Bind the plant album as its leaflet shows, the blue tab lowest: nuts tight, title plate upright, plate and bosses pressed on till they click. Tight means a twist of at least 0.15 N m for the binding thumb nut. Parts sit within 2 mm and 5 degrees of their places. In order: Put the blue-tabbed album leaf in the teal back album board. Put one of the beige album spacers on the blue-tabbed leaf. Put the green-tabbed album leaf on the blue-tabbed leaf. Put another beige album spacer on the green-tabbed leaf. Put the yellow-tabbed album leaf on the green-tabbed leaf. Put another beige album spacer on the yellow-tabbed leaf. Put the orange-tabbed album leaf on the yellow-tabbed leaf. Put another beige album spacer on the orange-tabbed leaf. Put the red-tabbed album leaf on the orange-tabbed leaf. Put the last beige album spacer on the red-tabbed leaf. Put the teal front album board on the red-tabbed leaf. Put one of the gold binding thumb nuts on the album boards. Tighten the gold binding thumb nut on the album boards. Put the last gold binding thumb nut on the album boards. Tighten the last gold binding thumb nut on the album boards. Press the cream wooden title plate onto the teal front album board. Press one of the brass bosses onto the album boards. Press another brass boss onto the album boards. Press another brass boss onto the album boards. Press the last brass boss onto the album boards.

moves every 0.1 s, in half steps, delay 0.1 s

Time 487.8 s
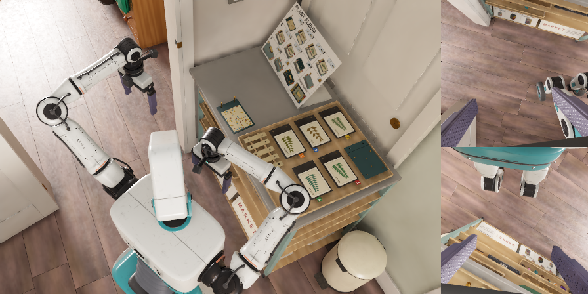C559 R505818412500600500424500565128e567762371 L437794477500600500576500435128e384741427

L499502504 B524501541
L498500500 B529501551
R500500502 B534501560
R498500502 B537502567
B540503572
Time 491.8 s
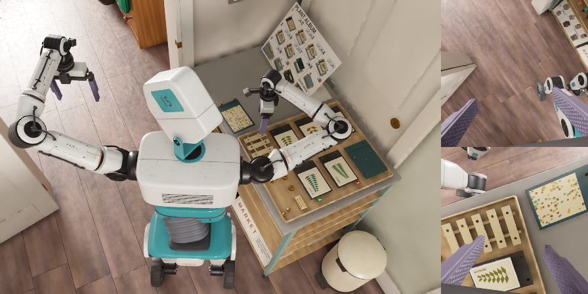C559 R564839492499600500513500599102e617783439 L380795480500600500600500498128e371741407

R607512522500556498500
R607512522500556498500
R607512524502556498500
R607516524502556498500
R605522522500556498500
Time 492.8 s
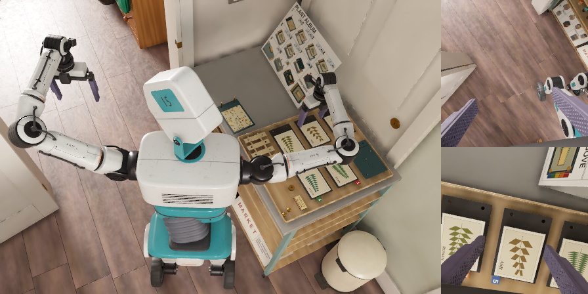C559 R617854503499600499590501543102e622790428 L380794480500600500600500498128e371741407

R509520505502504498500
hold
R498500502
hold
R500502500
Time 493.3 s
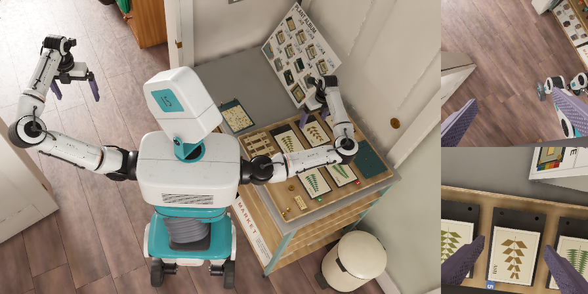C559 R619856503500600500591500542102e622791428 L380795480500600500600500498128e371741407

R502516502
R504528501
R502534502
R500532500
R500526500
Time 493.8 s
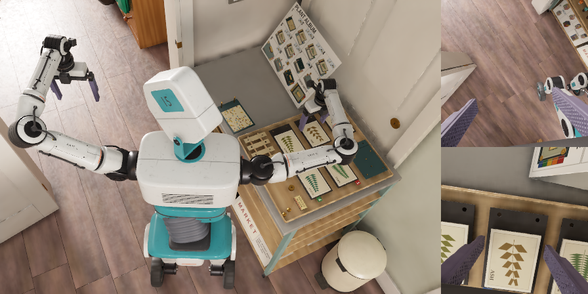C559 R619863503500600500591500542102e622792429 L380795480500600500600500498128e371741407

R500518500
R500510500
R500506500
hold
hold
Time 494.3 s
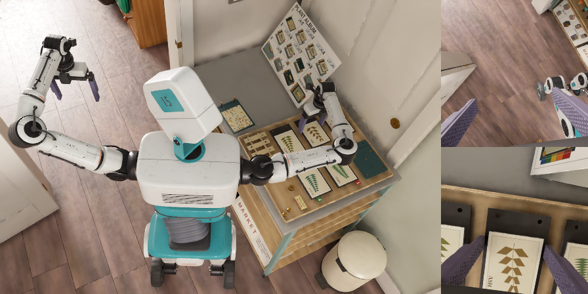C559 R619866503500600500591500542102e622793429 L380795480500600500600500498128e371741407

R500500500502500500481
hold
hold
hold
hold
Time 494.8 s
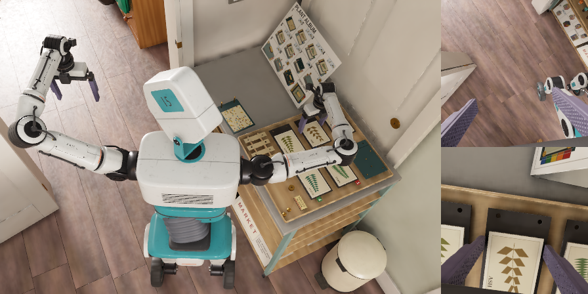C559 R619866503500600501591500542091e622793428 L380795480500600500600500498128e371741407

hold
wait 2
R498478500500498500490
R492458501
R461448508
R425452516
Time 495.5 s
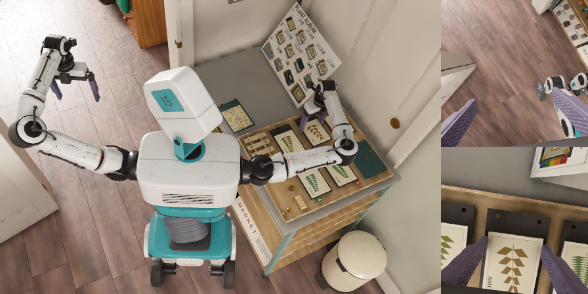C559 R617860504500600501591500542091e622791429 L380794480500600500600500498128e371741407

R402470519498498500500e487480536
R394490520498496500500
R392498521500496500500
R392500519
R390500521500498502500
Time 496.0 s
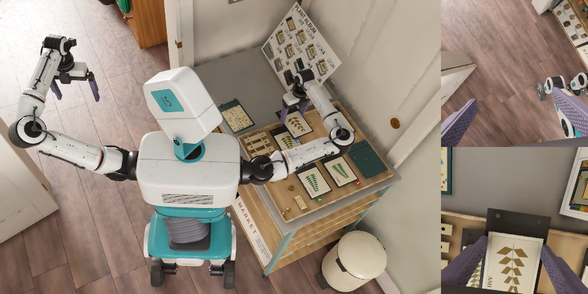C559 R590855509501600500590499545091e617787441 L380794480500600500600500498128e371741407

R390500521500496502500
R392500521e461486563
R392500521500498502500e457484561
R392500521500496502500e451488562
R392500521e443488563
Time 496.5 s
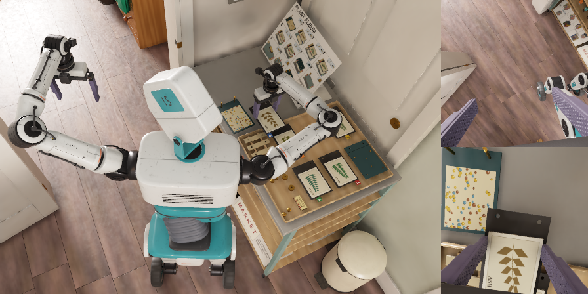C559 R560855515500600500588500547091e606784458 L380795480500600500600500498128e371741407

R394498520500498500500
R404500519500496500500
R425500514
R451500510
R478500503
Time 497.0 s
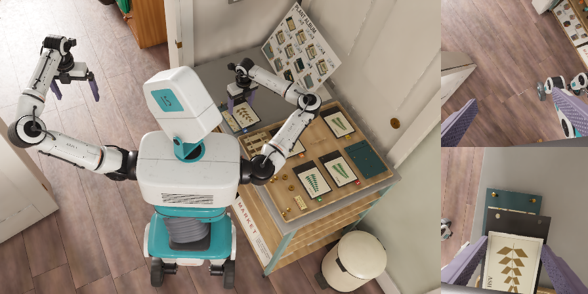C559 R535855519501600500587500549091e591782471 L380795480500600500600500498128e371741407

R494500501
hold
hold
R494498513
R490500524
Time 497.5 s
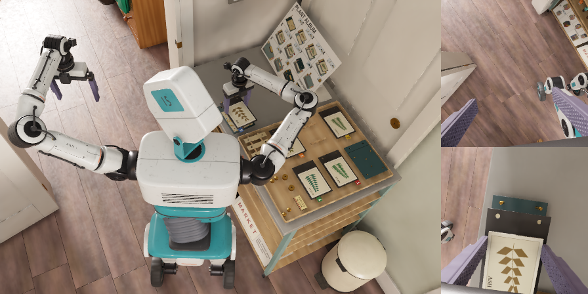C559 R533855521500600500587500549091e590783472 L380794480500600500600500498128e371741407

R487502522
R491506518
R495508509
R501512504
R500520500
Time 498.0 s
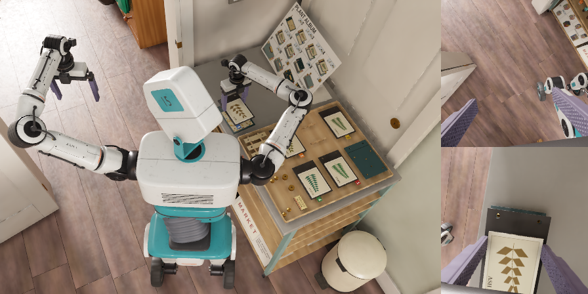C559 R531857525500600500587500549091e586784475 L380795480500600500600500498128e371741407

R500526500
R500518500
hold
hold
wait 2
R500514500
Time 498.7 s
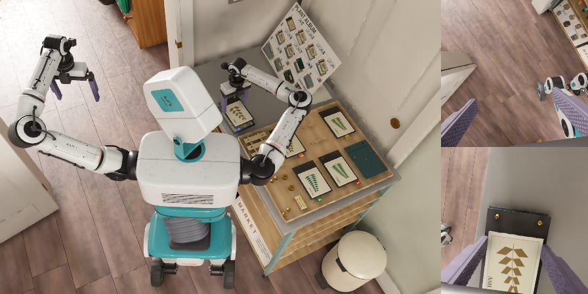C559 R531860525500600500587500549091e586785475 L380795480500600500600500498128e371741407

R500530500
R500536500
R500532500
R500520500
R498508500502500502511
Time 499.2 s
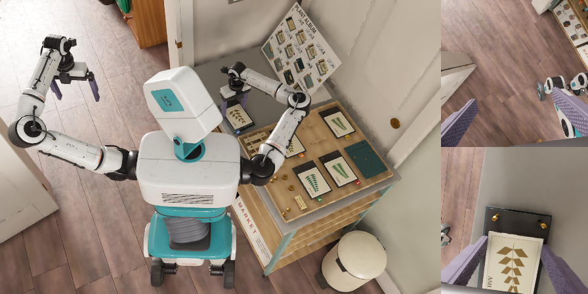C559 R531868524500600500587500549091e586789475 L380795480500600500600500498128e371741407

hold
R500500500500500500500
hold
hold
hold
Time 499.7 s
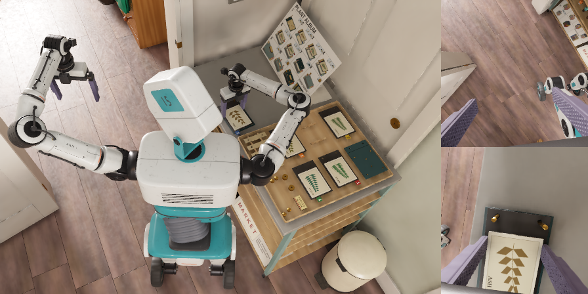C559 R530868525500600500587500549091e586789475 L380795480500600500600500498128e371741407

hold
hold
hold
hold
R502482500
R502462498500498500500
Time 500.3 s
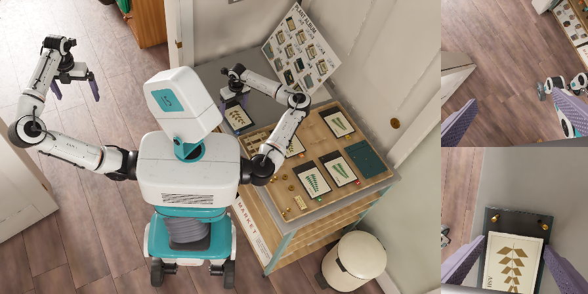C559 R531867525500600501587500549102e587789475 L380795480500600500600500498128e371741407

R506444487500488500500
R516438473500474500500e523466480
R531456451500454500500
R542482433500440498460
R546498428498432498460
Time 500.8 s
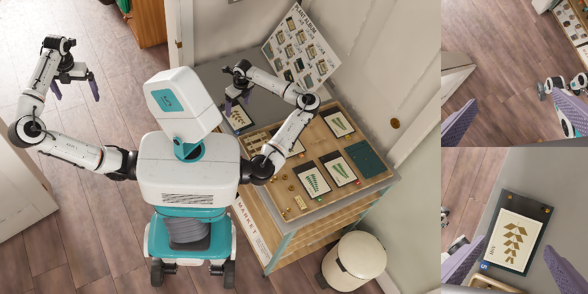C559 R537855514500600501567499574102e596783468 L380795480500600500600500498128e371741407

R545500426498430500460
R545502426498430500500
R545502426498432498460
R545502426498432498460
R543502427498432500468
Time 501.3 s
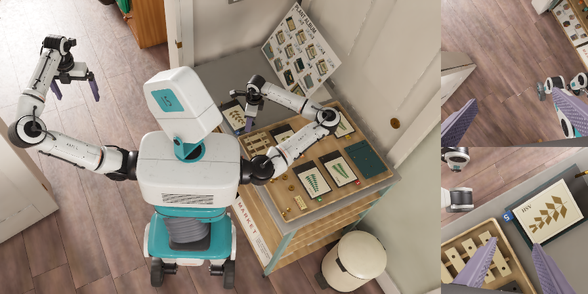C559 R549855494500600501507499600047e612786451 L380795480500600500600500498128e371741407

R544504429498434500500e538508431
R541508435498440498500
R529508451498454498500
R517508469498470498500
R508506487
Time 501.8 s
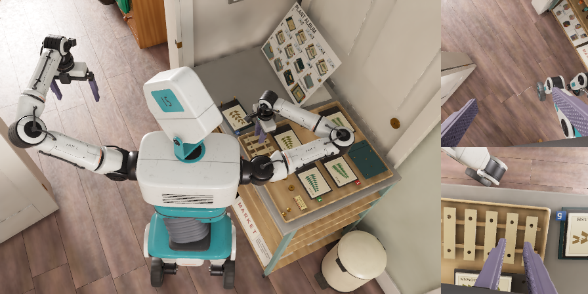C559 R558857479500600501459499591030e620789435 L380794480500600500600500498128e371741407

hold
R500502500500500500500
hold
R500502500
R498514500
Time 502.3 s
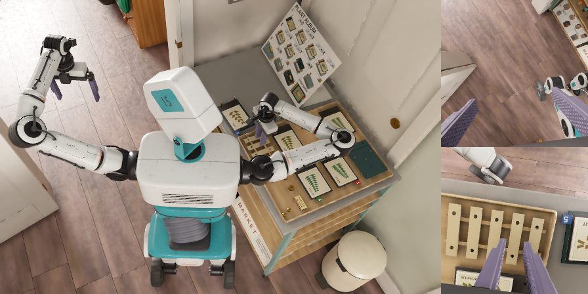C559 R559857479500600501458499591030e620789435 L380795480500600500600500498128e371741407

R498528500
R498532500
R500532500
R500524500
R500518500
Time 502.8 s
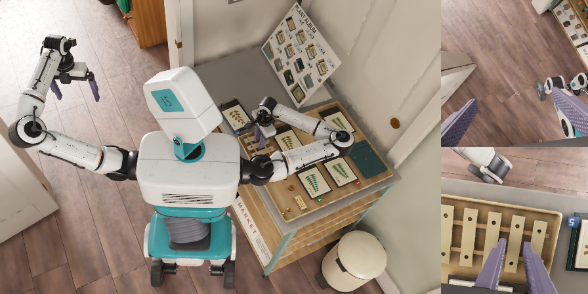C559 R558865479500600500458500591030e620791436 L380795480500600500600500498128e371741407

R500510500
R500506500
hold
hold
R500500500500500500482
hold
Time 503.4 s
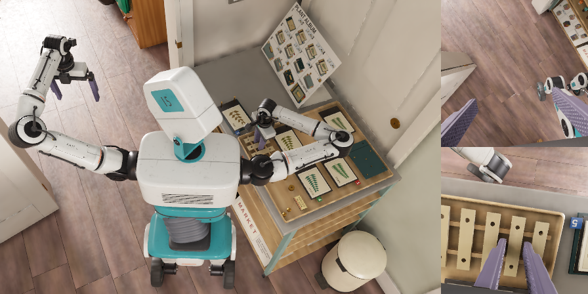C559 R558867479500600501458499591030e620792436 L380794480500600500600500498128e371741407

hold
hold
hold
hold
R500482500
R497462507
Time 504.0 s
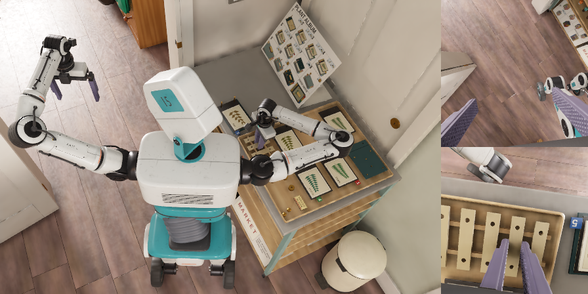C559 R558865479500600501458499591021e620792436 L380795480500600500600500498128e371741407

R486452530
R474454557498498500500e472470557
R465470576
R461486587502496500500
R457496590
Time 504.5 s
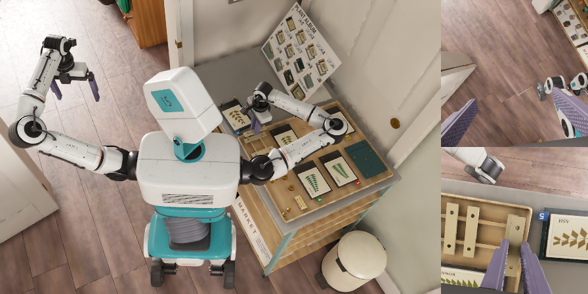C559 R551856495500600499456501590021e612786451 L380795480500600500600500498128e371741407

R457498592502496500500
R457500592
R457502592502496502500
R457502592
R459500591502496500500e428496556
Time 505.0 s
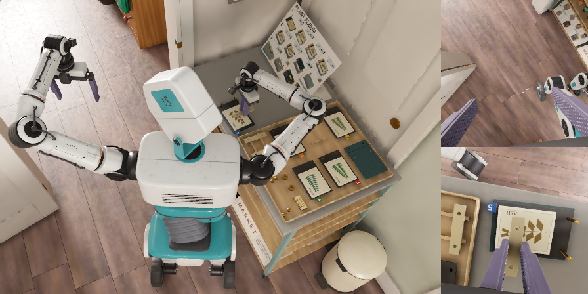C559 R539855519500600499453501588021e595786469 L380794480500600500600500498128e371741407

R461500587504496499500
R464502578504496499500
R473502559
R484500539
R493500521
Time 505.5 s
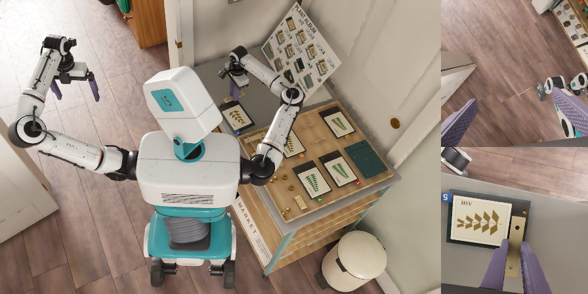C559 R530855537500600500451500587021e578786479 L380795480500600500600500498128e371741407

hold
hold
hold
hold
R486500490
R473502484
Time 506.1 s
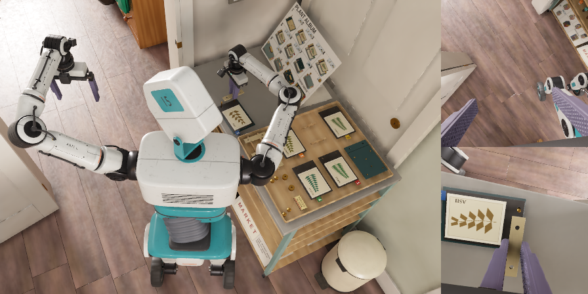C559 R529855538500600500451500587021e577786480 L380794480500600500600500498128e371741407

R471502484
R480506487
R489508494
R498512498
R500522500
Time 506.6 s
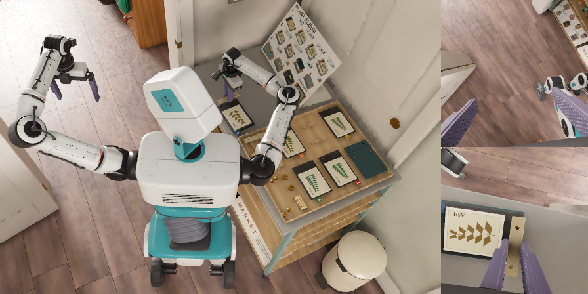C559 R524857535500600500451500587021e576786480 L380795480500600500600500498128e371741407

R500528500
R500518500
hold
hold
R500514500
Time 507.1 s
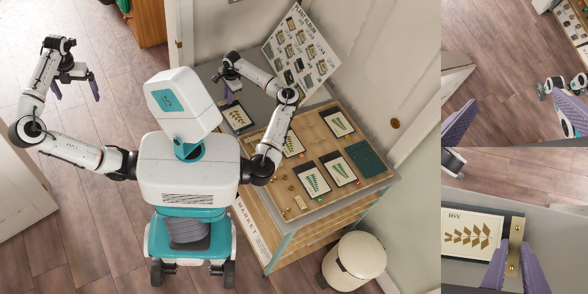C559 R524861535500600500451500587021e576788480 L380795480500600500600500498128e371741407

R500528500
R500534500
R500530502
R500520500
R500508500500500500510
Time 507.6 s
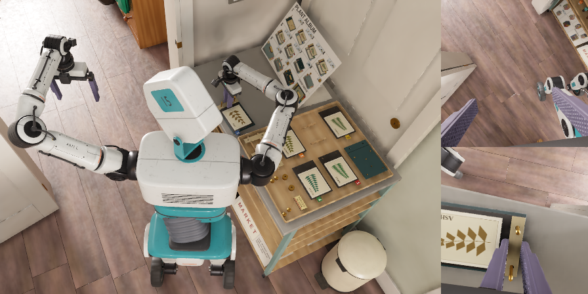C559 R524868535500600500451500587021e576792481 L380794480500600500600500498128e371741407

R500502500500500500507
hold
hold
hold
hold
R500482500
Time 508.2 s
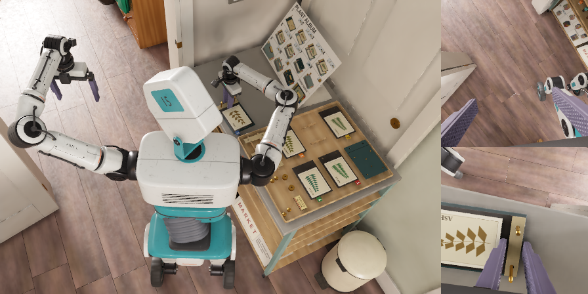C559 R524868535500600500451500587028e576792481 L380794480500600500600500498128e371741407

R502458498
R514440486500508500500
R530438469500516500500
R551458448500528502500e569470461
R566484429500536500540
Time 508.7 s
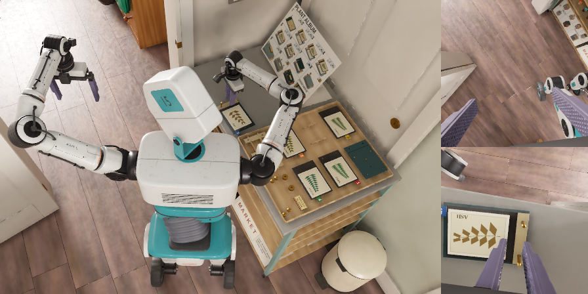C559 R529856530500600501459499591028e585785476 L380795480500600500600500498128e371741407

R573498420498540500540
R575502420498540500540
R575502420498540500540
R573500420498540500540
R573500422498540500540
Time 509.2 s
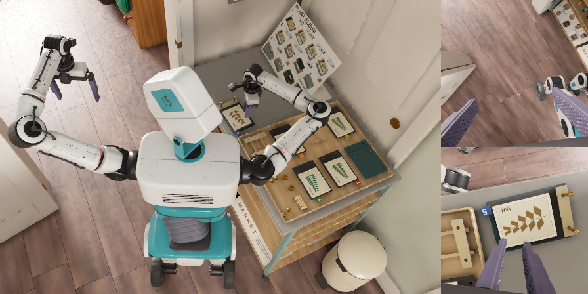C559 R549855509500600501495499600028e608785456 L380795480500600500600500498128e371741407

R575502422496540501540
R575502420496540499540
R575502420498540498540
R573500422498540500538
R575500422498540500500
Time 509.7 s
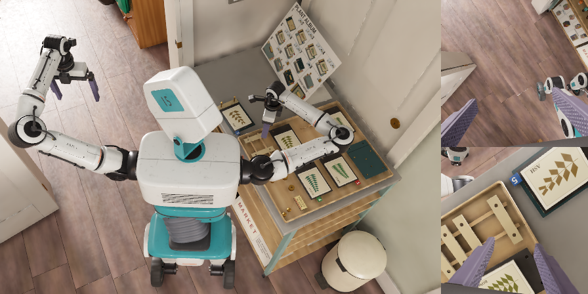C559 R569855487500600501533499595068e622790429 L380795480500600500600500498128e371741407

R575502422498540498500
R573502420498540498500
R573500420498540498500
R575500422498540500500e488540382
R575502422498540500500e477546390
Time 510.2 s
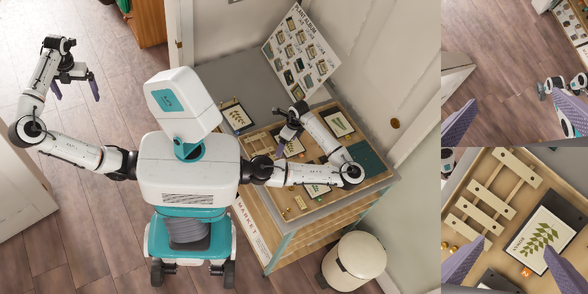C559 R589855465500600501566499575102e624800395 L380795480500600500600500498128e371741407

R573502422498540500500e469532393
R569504425498538498500e464504400
R566504429498536498500e462478411
R553504447498526498500e470470436
R533506465498516498500e480482461
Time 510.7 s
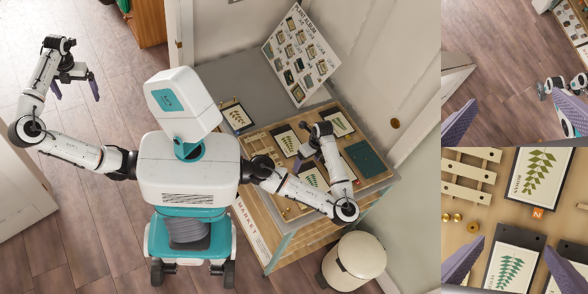C559 R608856445499600501588500547102e614800370 L380794480500600500600500498128e371740407

R516504483500508498500e489492481
hold
hold
hold
R500516500
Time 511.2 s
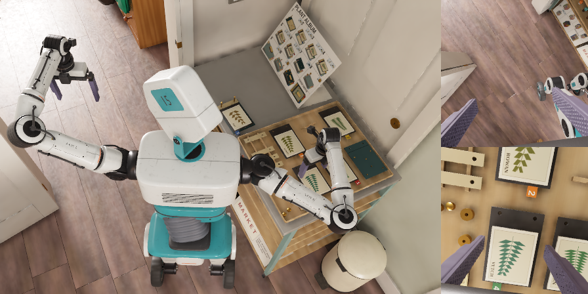C559 R611857442500600500590500543102e613799367 L380795480500600500600500498128e371741407

R500530498500502500500
R499534496
R500530498
R498524500
R500518502
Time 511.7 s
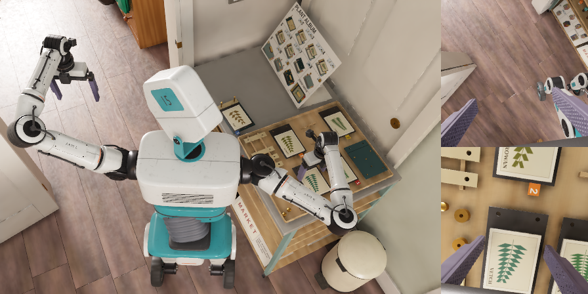C559 R611864442500600500591500542102e612799366 L380795480500600500600500498128e371740407

R500510500
R500504500
R500502500
R500502500500500500481
hold
hold
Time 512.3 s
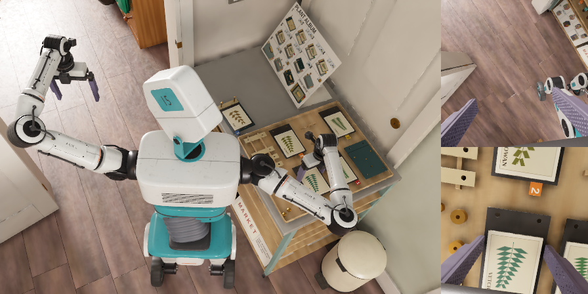C559 R611866442500600500591500542102e612798366 L380795480500600500600500498128e371740407

hold
hold
hold
hold
hold
R498480502500500500490e502506502
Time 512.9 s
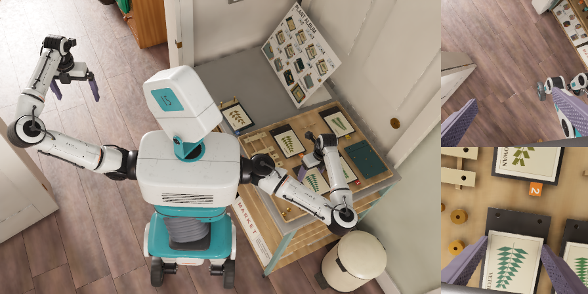C559 R611866442500600500591500542091e612798366 L380795480500600500600500498128e371740407

R493460507e505510509
R472450529
R447452553500498500500
R432472569
R427490576500498500500
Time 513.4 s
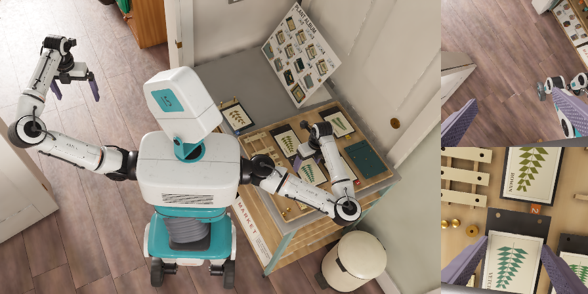C559 R601855452500600500591500542091e619798380 L380795480500600500600500498128e371741407

R423498577500496500500
R423498577
R423500579500498502500
R423500579
R423500577502498502500
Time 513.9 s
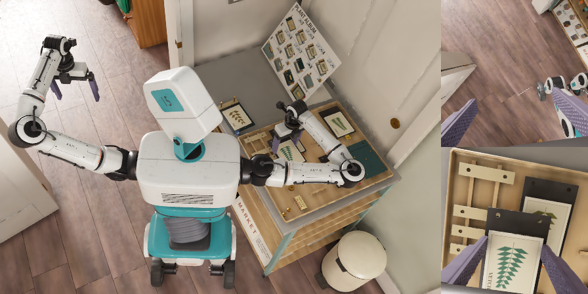C559 R580855473500600499590500544091e625794414 L380794480500600500600500498128e371741407

R423500577502496500500
R423500579e469488616
R423498579502498502500
R425498578502498502500
R425500576
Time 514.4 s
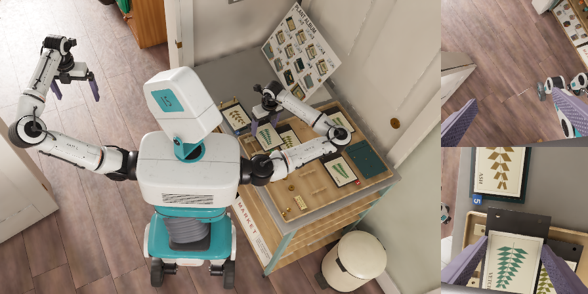C559 R558855495500600499589500546091e615792446 L380794480500600500600500498128e371741407

R423500577502496500500
R423498577
R427498576
R432500571502498502500
R448500555
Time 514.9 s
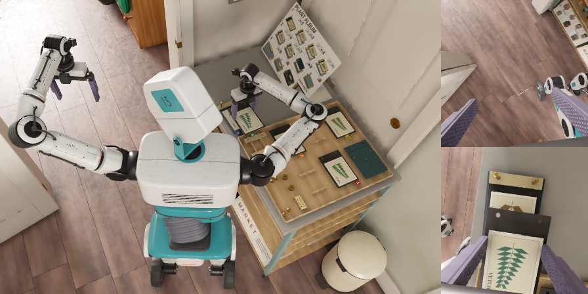C559 R538855515500600499588500548091e596791469 L380795480500600500600500498128e371741407

R467500535
R486500516
R497500505
hold
hold
R496498511500498500500
